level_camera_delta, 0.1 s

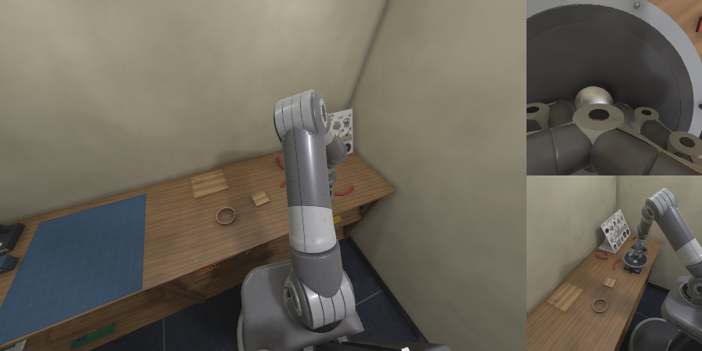R 288 767 560, 0 100 2, 94 1 -33, 34, tips 0 -51 169, 30 -52 59, 0 6 175, -30 -53 56. Base. Camera 864, 0 75 66, 100 0 0

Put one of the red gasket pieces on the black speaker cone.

R500490500500500500501i500502496m500500500r500503496 B500500500
